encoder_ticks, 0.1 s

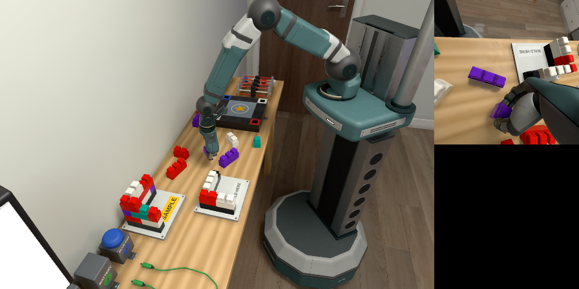R joints 14 50 102 25 -103, 525 -152 70, 3 -61 -79, 4 79 -61, 27, tips 15 25 124, 21 65 125, 4 68 125. Torso joints 707. Base. Camera 765 744 845, -23 -74 -63, -94 34 -6
2205,2615,3211,2334,872,27,15,25,124,21,65,125,4,68,125,707,0,0,2048

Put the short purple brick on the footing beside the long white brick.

2171,2496,3344,2228,750,12,16,41,120,20,55,122,4,63,123,707,0,0,2048
